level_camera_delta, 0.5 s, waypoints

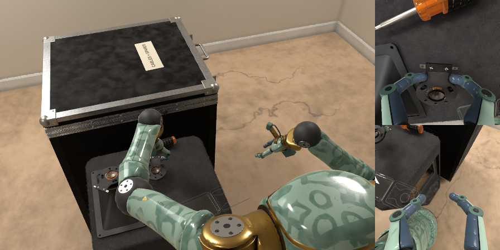R 194 764 678, -49 77 40, 63 0 77, 33, tips 0 -23 97, 0 22 97. L -123 836 706, -1 100 0, 100 1 4, 28, tips 0 20 84, 0 -18 85. Camera 1617, -2 70 72, 100 3 0

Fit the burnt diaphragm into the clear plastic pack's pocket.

R499500500500500500499t500500500i500500500 L560500470500566500485t500494497i500510496
